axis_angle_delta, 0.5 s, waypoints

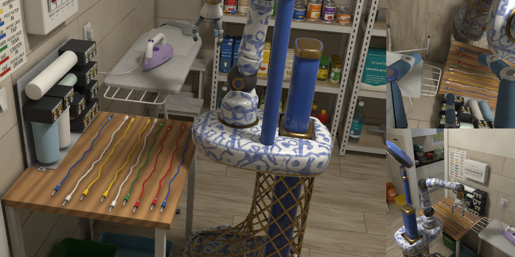R 223 -263 397, 0 0 -100, 26 97 0, 105, tips 0 -63 147, 51 29 147, -51 29 147. Base. Camera -39 1747 1075, 14 -87 -48, -98 -18 4

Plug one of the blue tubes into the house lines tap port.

position: 6.7 1.8 -4.7; rotation: -0.02 -0.01 -1.00 13.5; gripper: 7.0; thumb: 0.0 1.4 0.0; index: -1.8 -1.0 0.0; middle: 1.8 -1.0 0.0
base: 0.0 0.0 0.0
